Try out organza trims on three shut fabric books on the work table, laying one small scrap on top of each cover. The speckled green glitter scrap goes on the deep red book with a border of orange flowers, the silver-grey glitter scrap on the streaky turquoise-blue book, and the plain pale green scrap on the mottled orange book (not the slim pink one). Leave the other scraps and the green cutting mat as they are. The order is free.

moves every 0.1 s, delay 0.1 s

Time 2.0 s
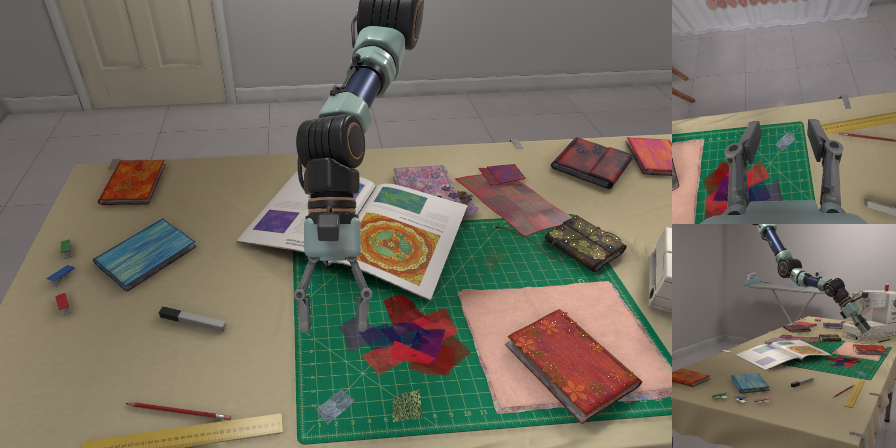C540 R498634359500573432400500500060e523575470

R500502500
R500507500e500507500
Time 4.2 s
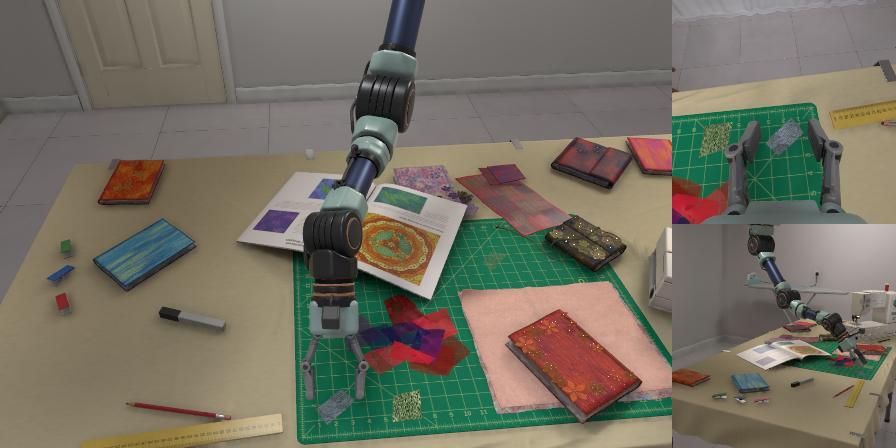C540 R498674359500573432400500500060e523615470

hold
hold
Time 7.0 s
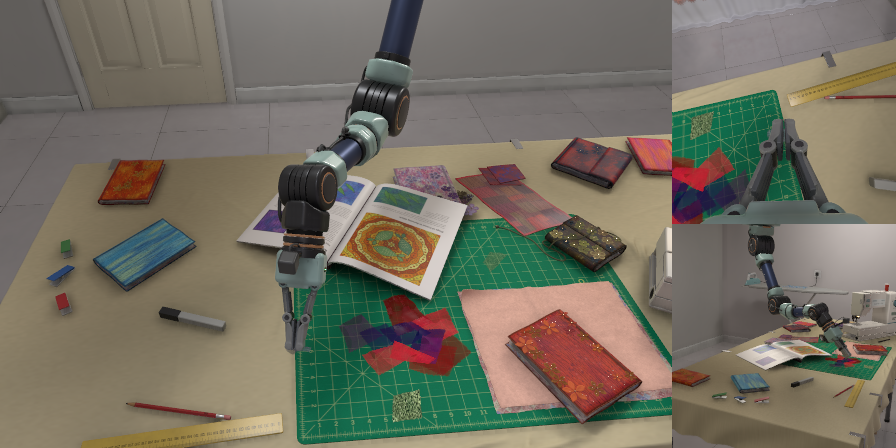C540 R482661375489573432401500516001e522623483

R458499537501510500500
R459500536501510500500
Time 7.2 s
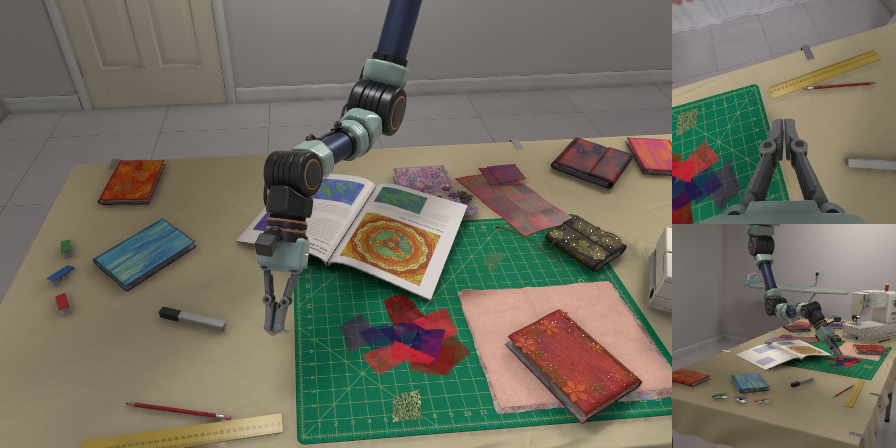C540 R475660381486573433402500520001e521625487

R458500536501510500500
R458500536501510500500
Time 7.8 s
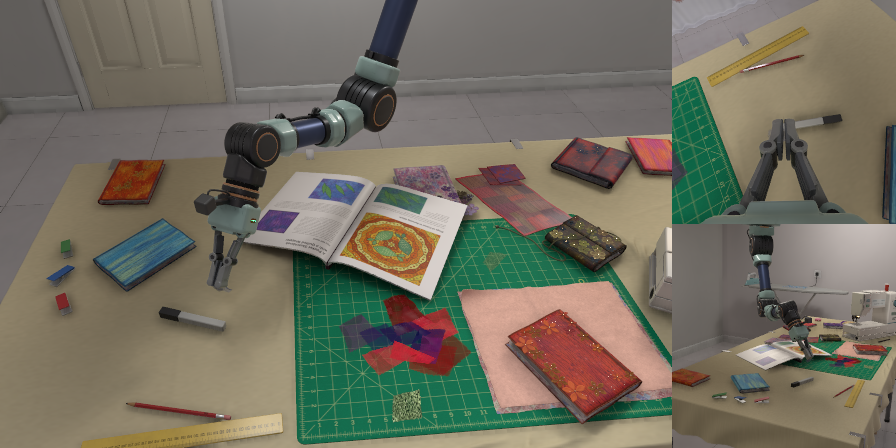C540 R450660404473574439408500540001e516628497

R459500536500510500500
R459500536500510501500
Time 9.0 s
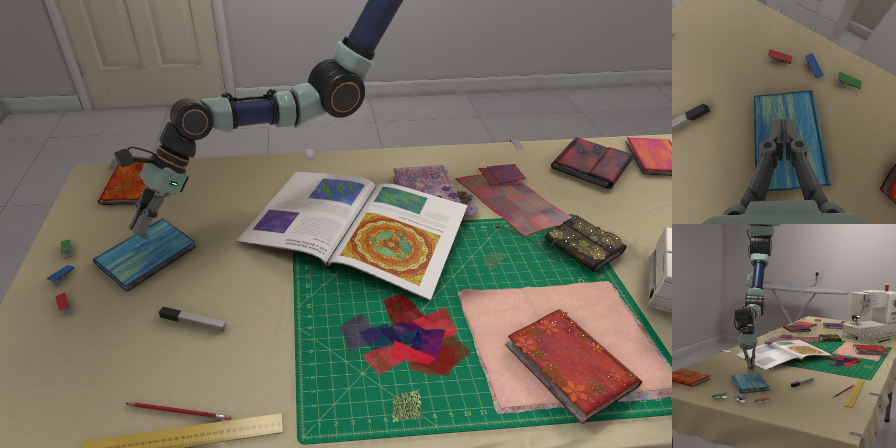C540 R403667447451573452430500571001e501624506

hold
R500500499
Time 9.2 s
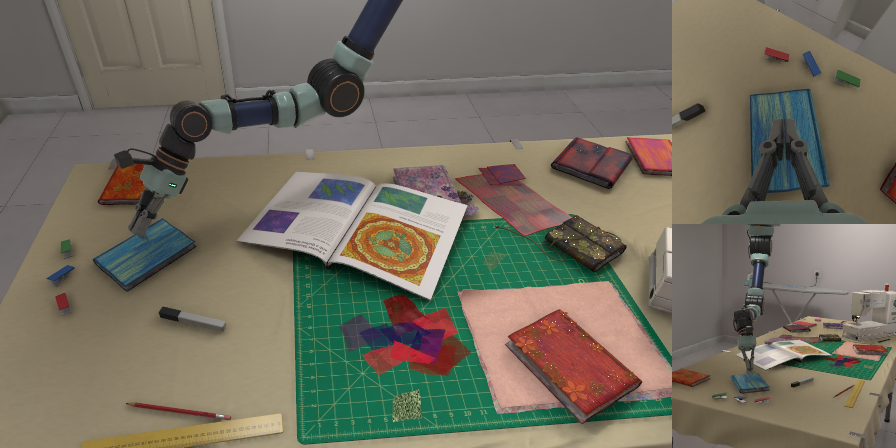C540 R402667448451573453430500572001e501624506

hold
hold
R501507500
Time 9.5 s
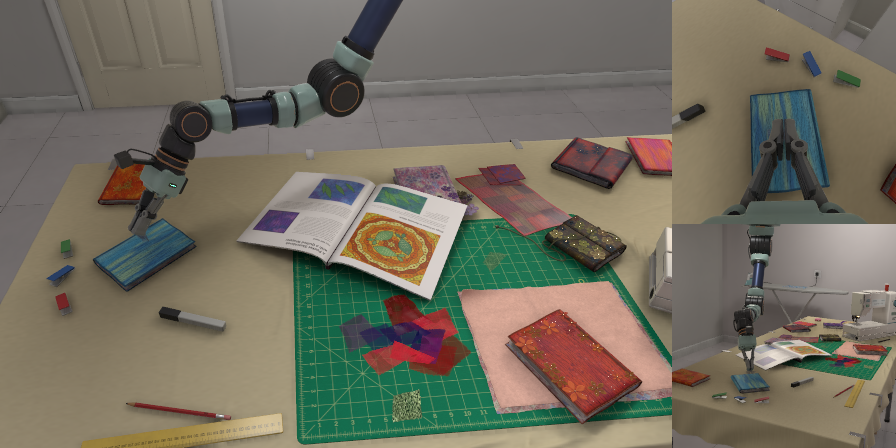C540 R402667447451573453430500572001e501624506

R501514500
R501518500
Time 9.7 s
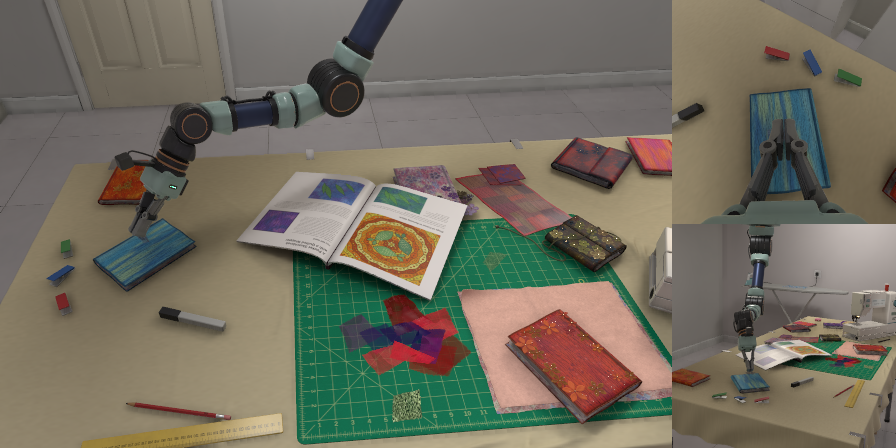C540 R402669447451573453430500572001e501624506

R500517500
R500516500
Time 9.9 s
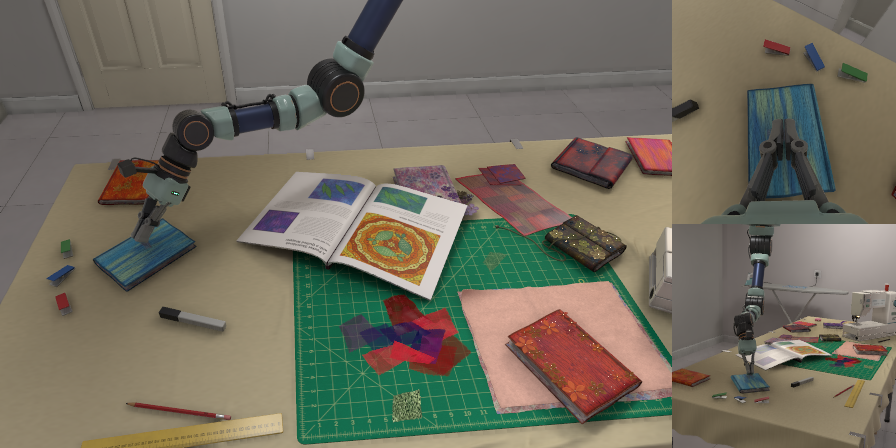C540 R403673447451573453430500572001e501624506

R500512500
R500508500
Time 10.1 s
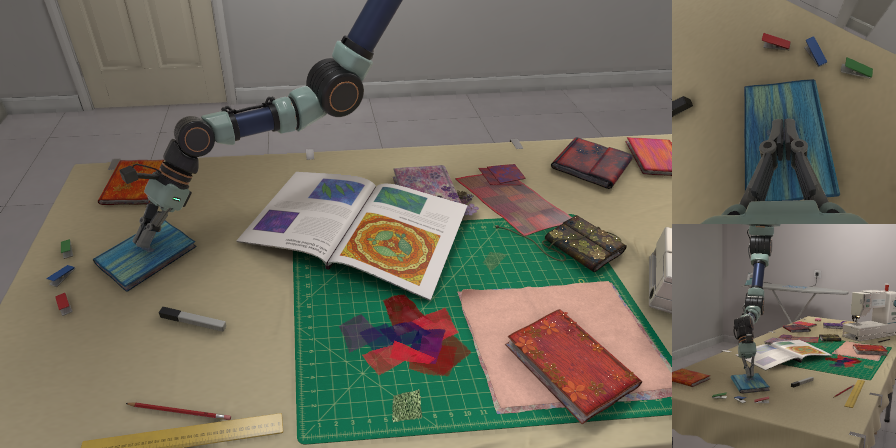C540 R403676447451573453430500572001e500624506

R501505500500500500525
hold
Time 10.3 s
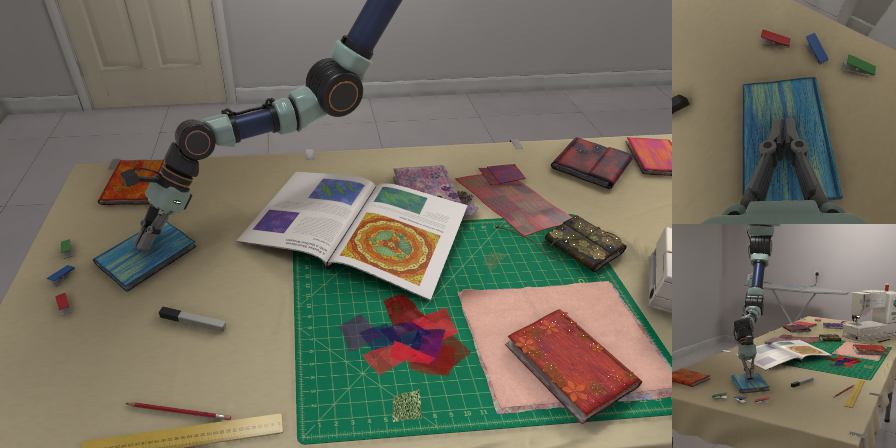C540 R402678447451573453430500572001e500623506

hold
hold
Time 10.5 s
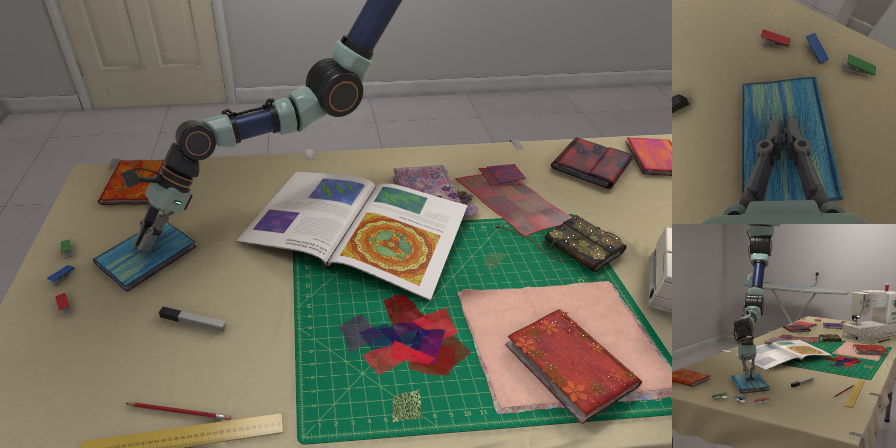C540 R402678447451573452430500572012e500623506

hold
hold
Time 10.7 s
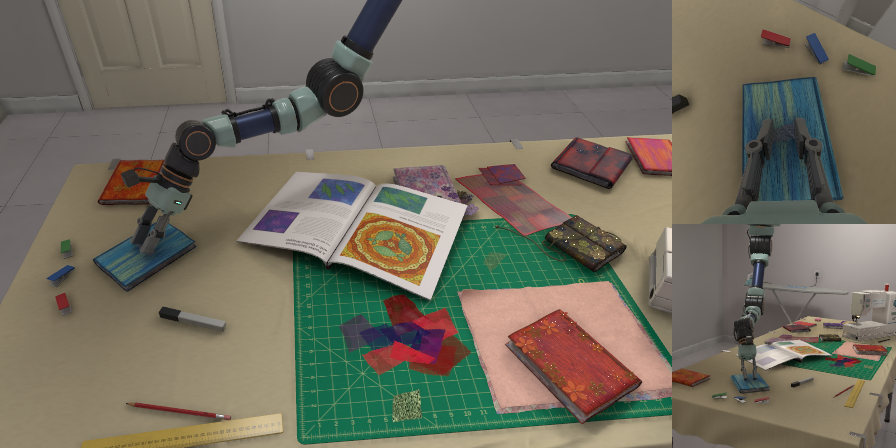C540 R402678447451573452430500572026e500624506

hold
hold
R503492499501499500500
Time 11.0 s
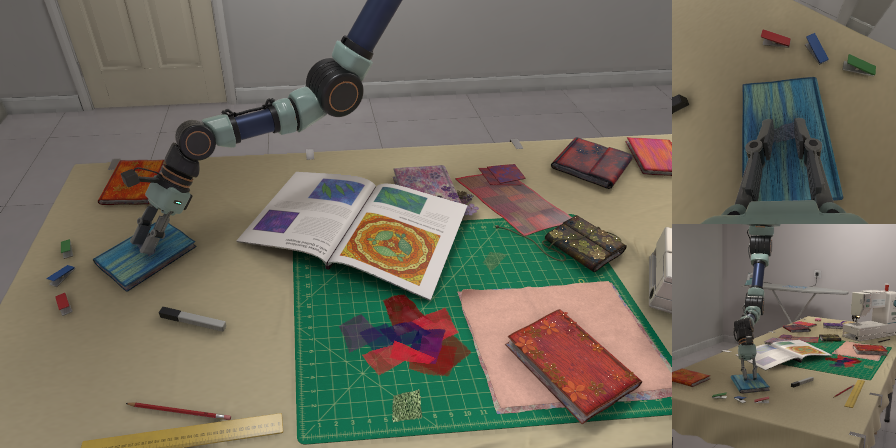C540 R402678447451573452430500572026e500624506

R507481496501498500511
R514472489500496500500
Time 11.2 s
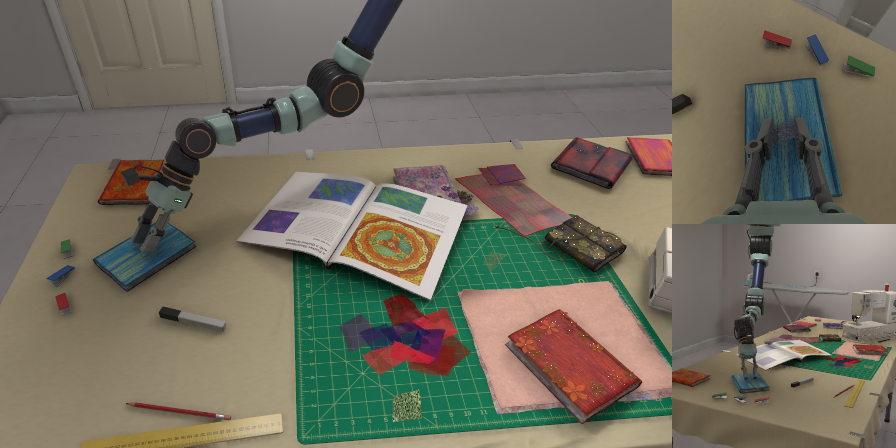C540 R403675447451573453430499571026e501624506

R523469483500494499520
R533473477500492499500
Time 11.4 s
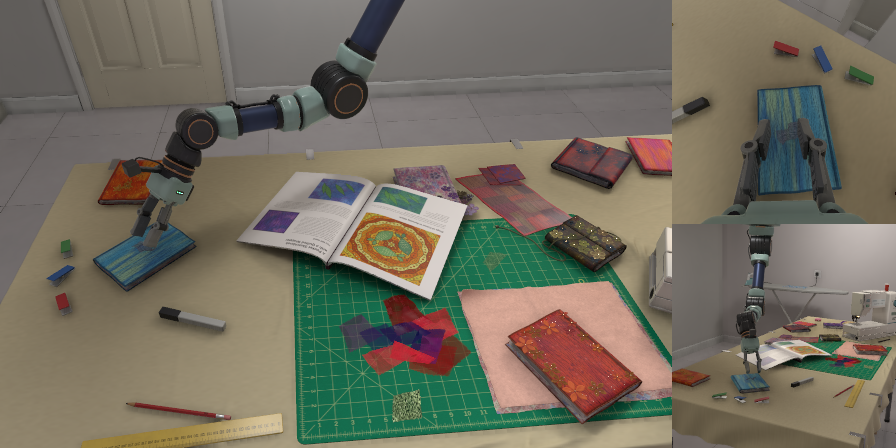C540 R407669444453573451428499569041e503625506

R539478473501491499510
R543485470501490499500
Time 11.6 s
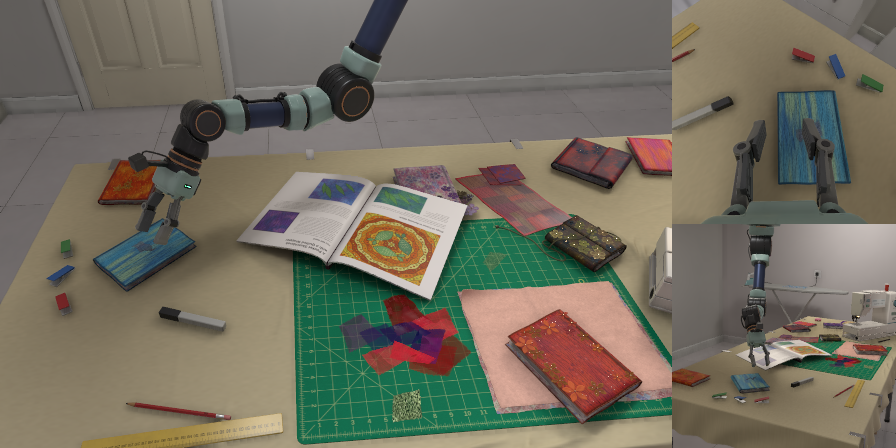C540 R414663439456574449424500565049e506626506

R544490468500490499507
R545495468500490499500
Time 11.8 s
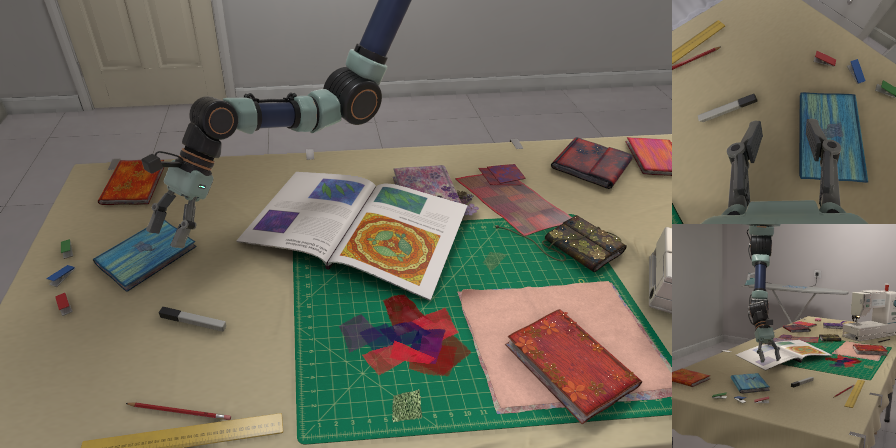C540 R421661435459574447421499561057e509628505

R546499469500490499500
R545500469500490500500
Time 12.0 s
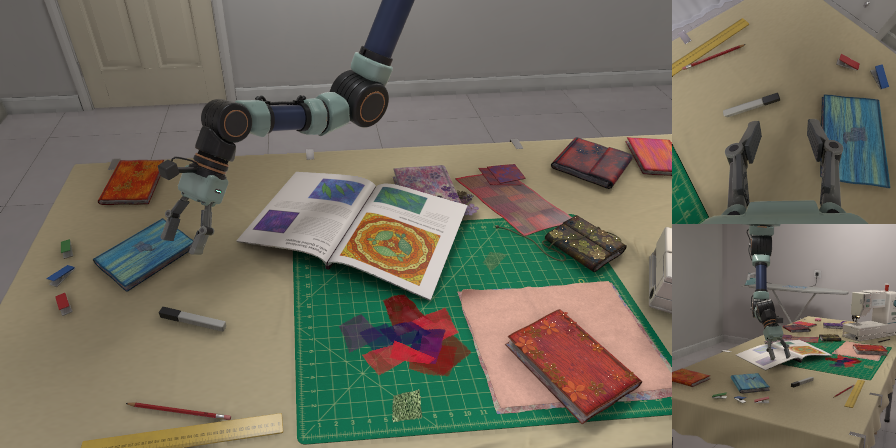C540 R432660426464575444416499554059e513629504

R544501469500490500500
R545501468500489499500
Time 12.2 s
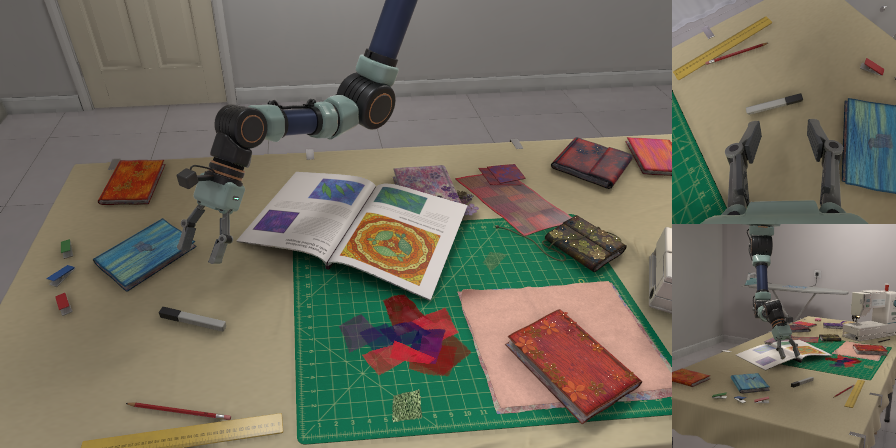C540 R441660420468575442412499548059e516630503

R544500469500490499500
R543500470500490499500
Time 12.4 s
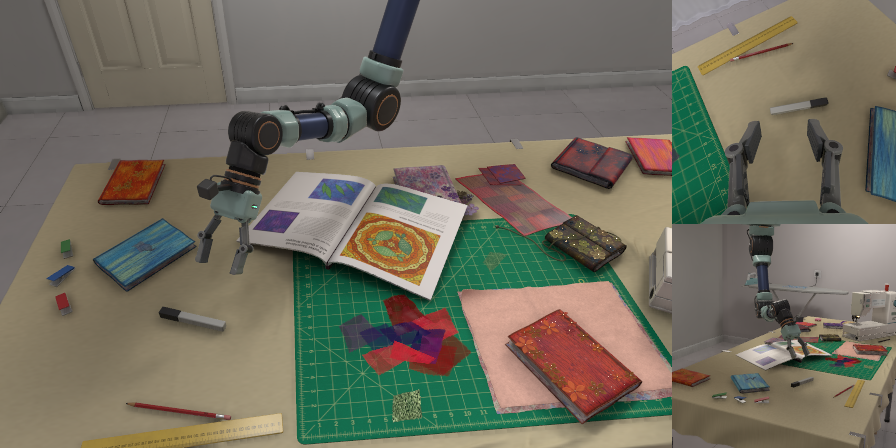C540 R451660413472575440409499541059e519630502

R545500470499490500500
R544500470499490500500
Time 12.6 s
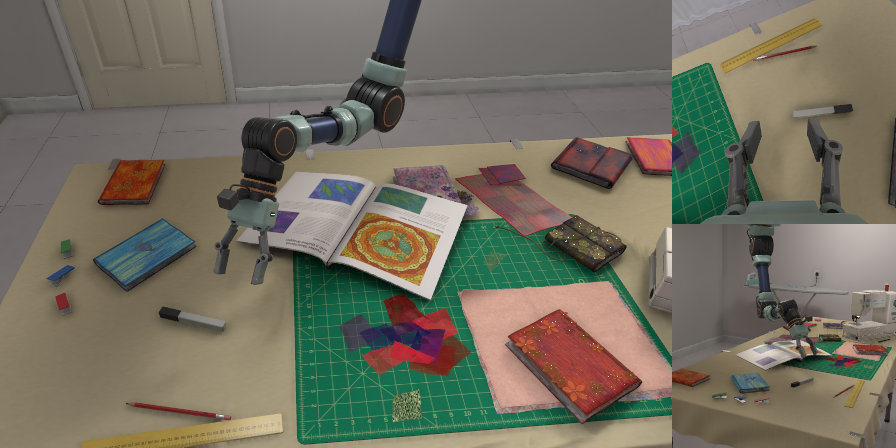C540 R460660406477575438406500534059e521631500

R544500470500490499500
R543500469500490499500
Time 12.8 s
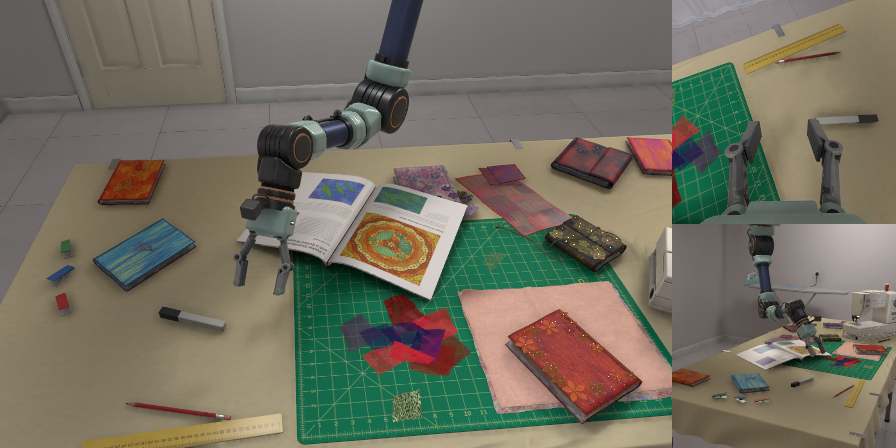C540 R470660400481575436404499528059e524631499

R543500470499490500500
R544500471499490500500
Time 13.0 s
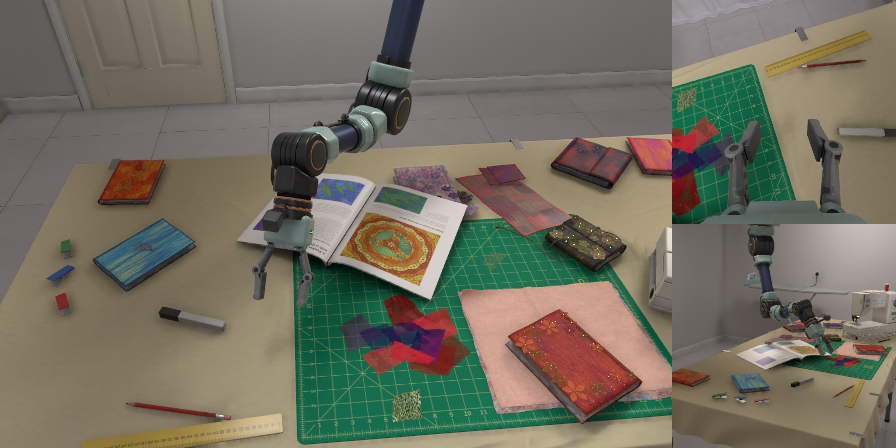C540 R479660393486575435402500521059e525630496

R544499470499490500500
R543499470499490500500
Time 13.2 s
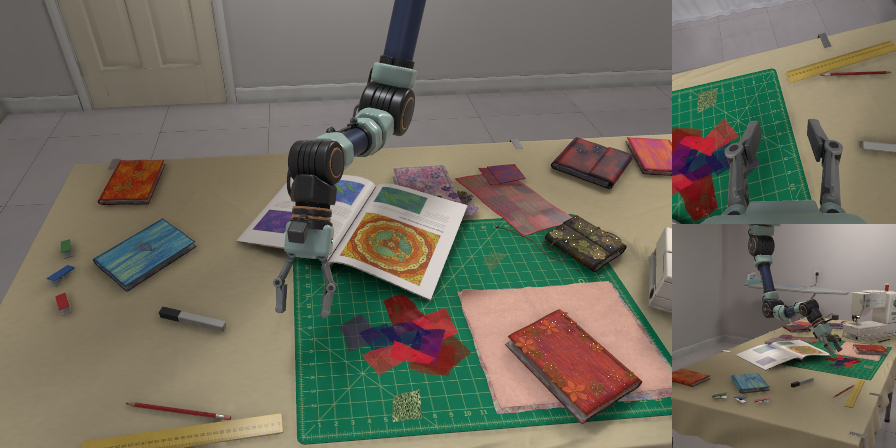C540 R488660386490575434401499514059e527629493

R544500470499490499500
R544503470499490499500
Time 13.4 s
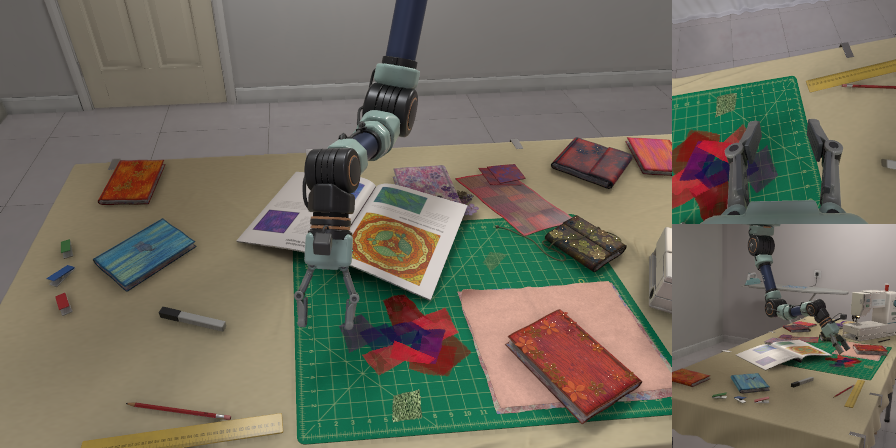C540 R497660380495574433400499507059e528628490

R543505470499491500500
R542510471499491500500
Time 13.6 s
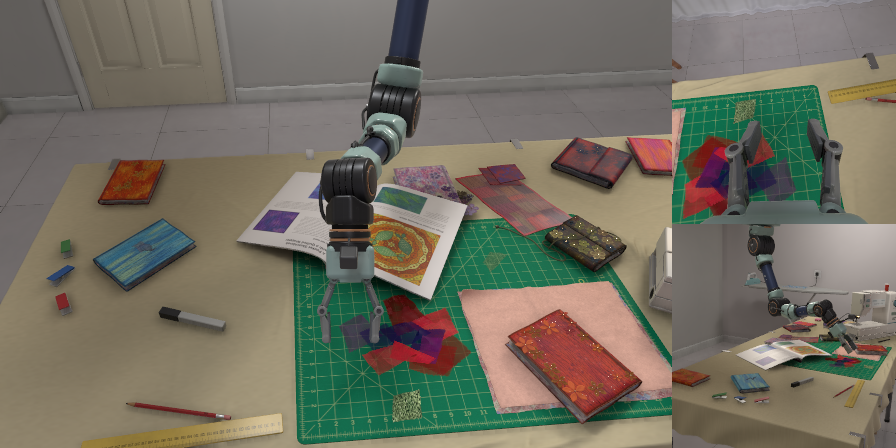C540 R507661373500574433400500500059e530627486

R541516472499491499500
R535522475499492499500
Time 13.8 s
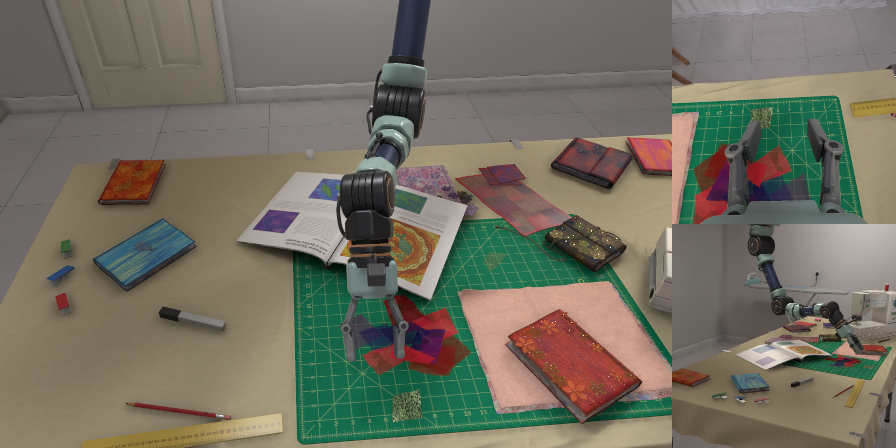C540 R515663367504574432400499493059e531625482

R529526480499493500500
R518526488500495500500
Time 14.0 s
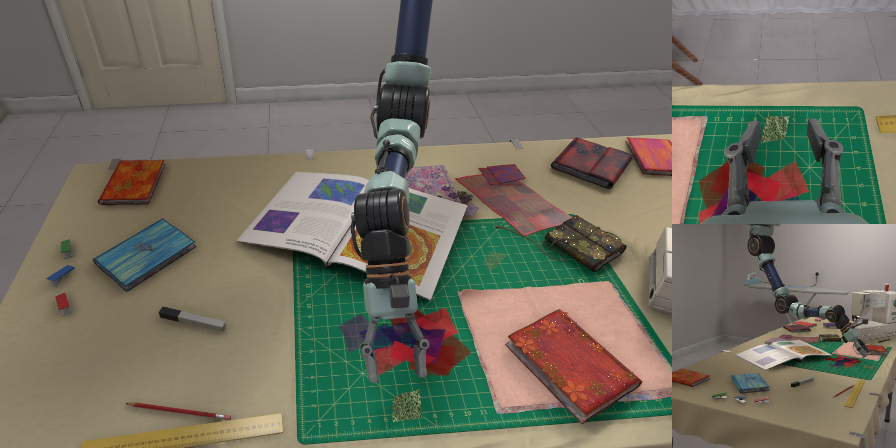C540 R523668362508573432401500488059e533622477

R508521495
R502512498500499500500
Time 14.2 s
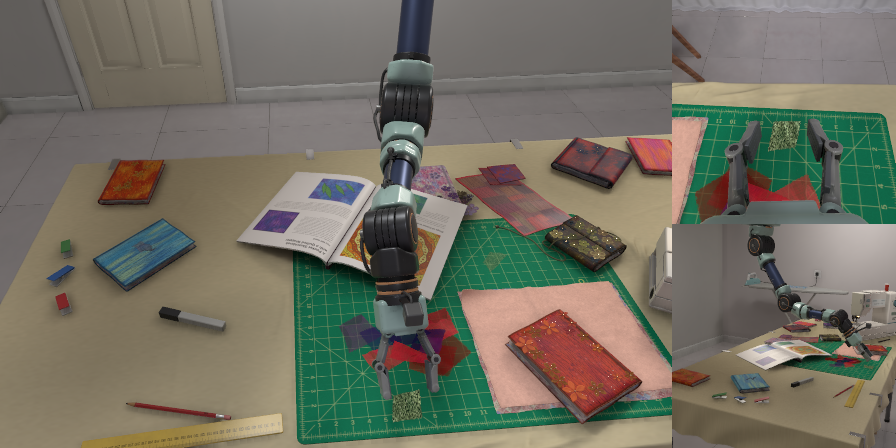C540 R526673359510573433401500485059e534620474

R500505500
hold
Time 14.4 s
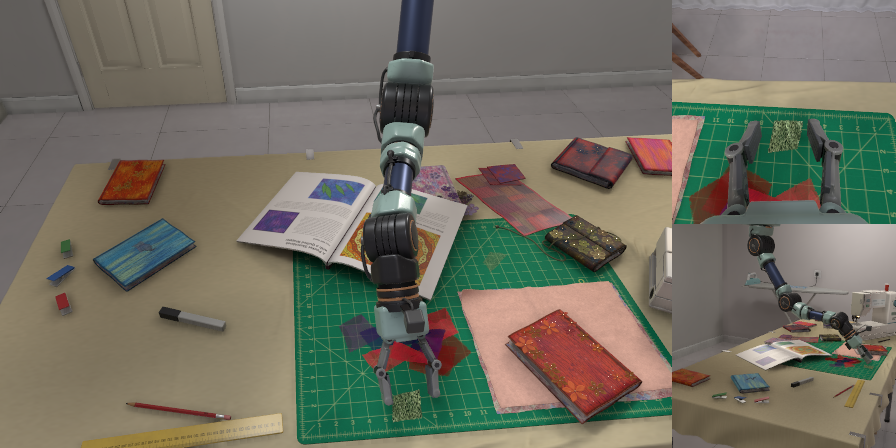C540 R527675359511573433401500484059e534619472

hold
hold
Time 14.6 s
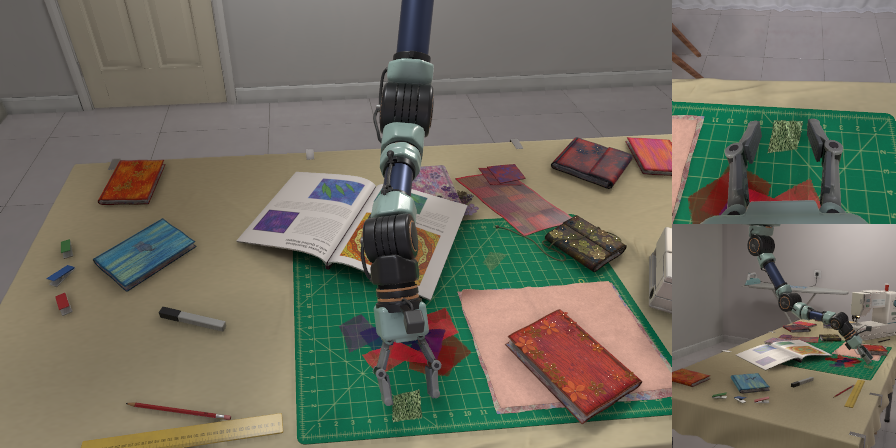C540 R526676359511573433401500484059e534619472

R499503501500500500467
R499508501
R499511501
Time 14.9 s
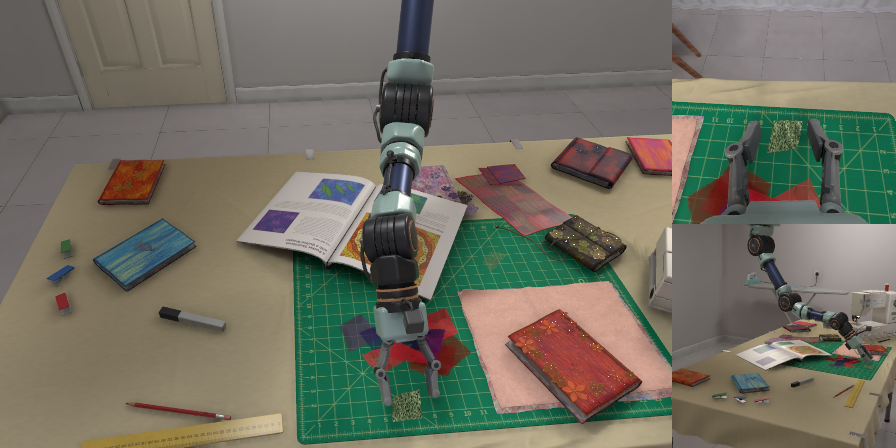C540 R526676359511573433401500484059e534619472

R499510500
R500510500
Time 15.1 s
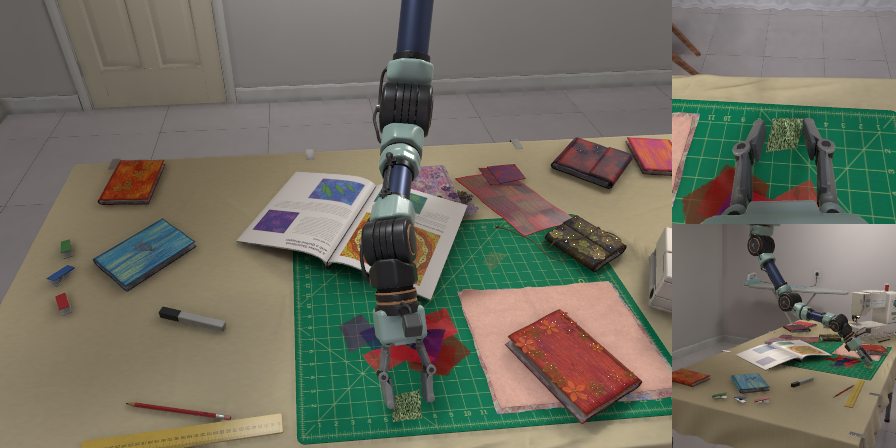C540 R526678360511573433401500484041e533619472

R500509501500500500472
R500506501
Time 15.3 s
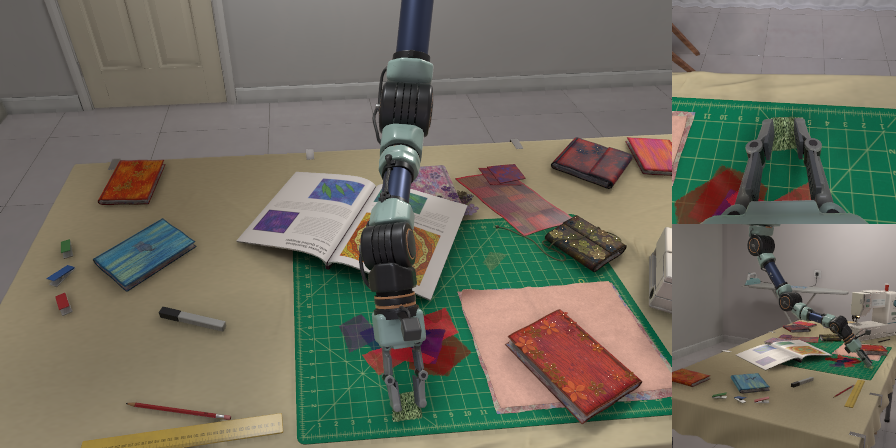C540 R526680359511573433401500484026e533618471

R500505501
hold
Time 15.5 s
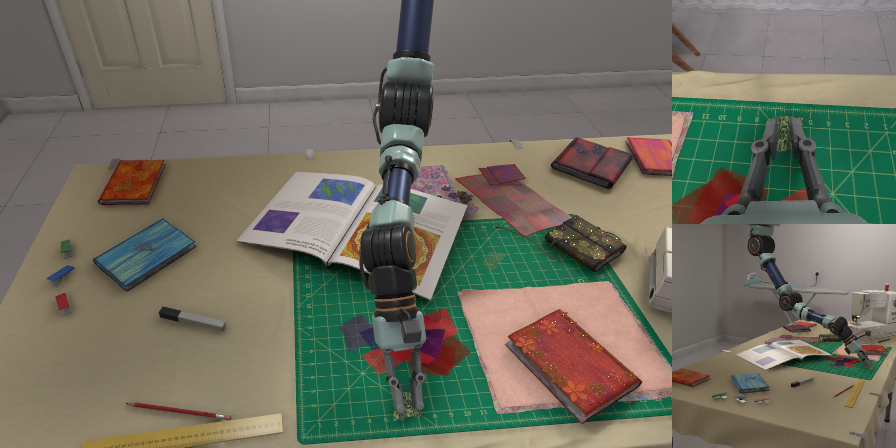C540 R526681359511573432401500484010e533618471

hold
hold
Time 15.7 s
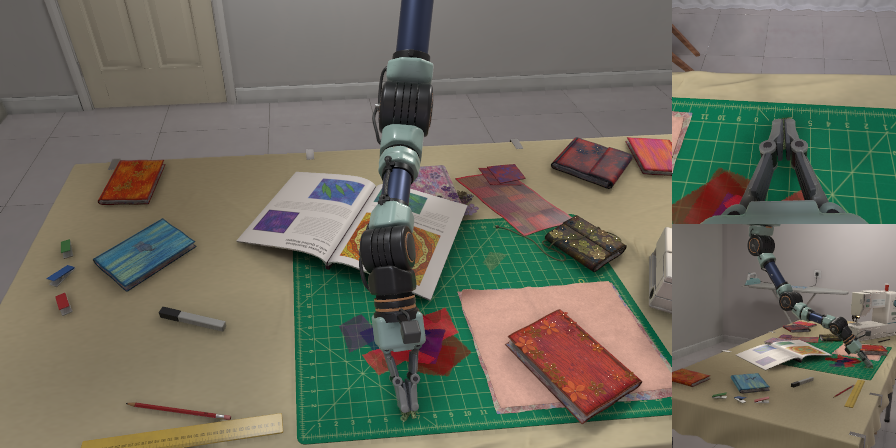C540 R526681359511573432401500484001e533618471

R501497502
R502488503501499500500
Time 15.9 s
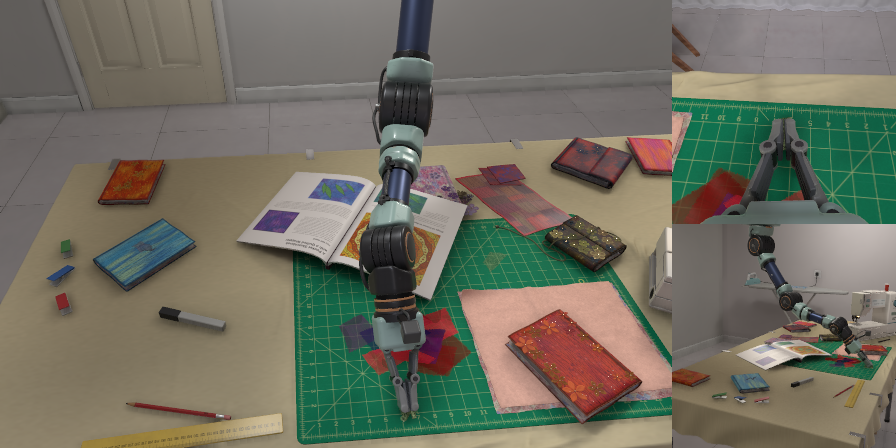C540 R526681359511573432401500484001e533618471

R508475503500497500500
R516466503500496500500
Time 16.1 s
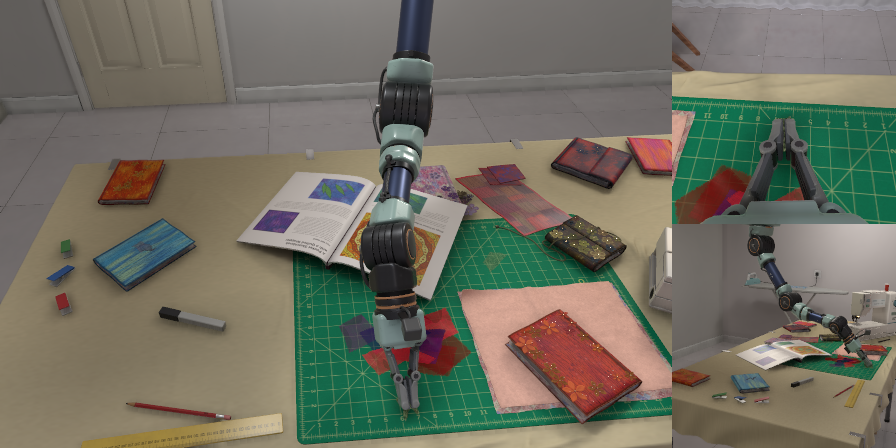C540 R526679360511573433401500483001e533619472

R527465506500494500500
R536468509500493500500
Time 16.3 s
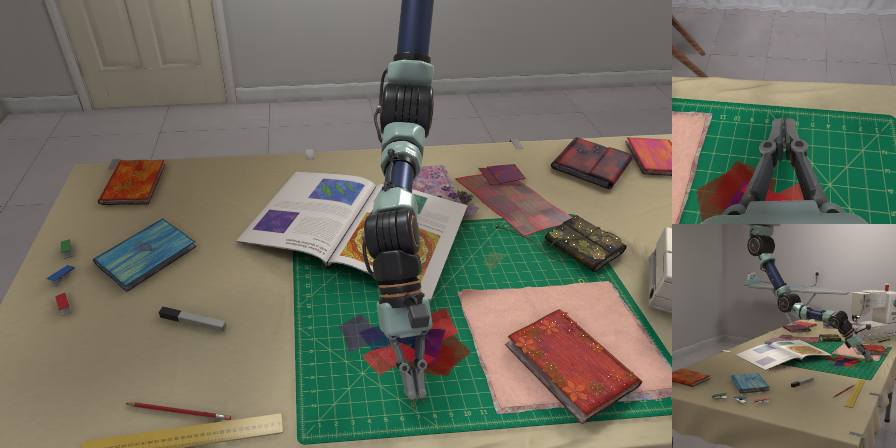C540 R529672361513573433402500481001e535621474

R544476511500492500500
R547482512500492500500
